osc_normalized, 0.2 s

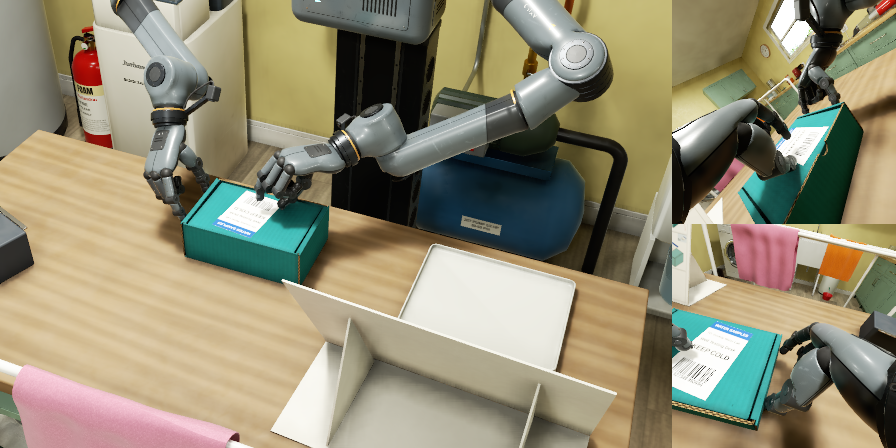R 533 -153 70, 1 43 -90, 99 -11 -4, 47, tips 17 3 123, 27 89 125, 6 44 75, -13 40 67. L 505 -4 100, 37 -37 -85, -61 60 -52, 13, tips 17 -27 123, 26 -69 125, 6 -44 75, -13 -40 67. Base. Camera 1552 479 1001, -73 -26 -64, -36 93 3

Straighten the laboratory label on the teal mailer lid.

[0.006, -0.006, -0.003, 0.000, 0.000, 0.000, 0.03, 0.000, 0.000, 0.000, 0.000, 0.000, 0.000, 0.000, 0.000, 0.000, 0.000, 0.000, 0.000, 0.000, 0.000, 0.000, 0.000, 0.000, 0.000, 0.57, 0.000, 0.013, 0.000, 0.000, 0.000, 0.000, 0.000, 0.000, 0.000, 0.000, 0.000, 0.000, 0.000, 0.000, 0.000]
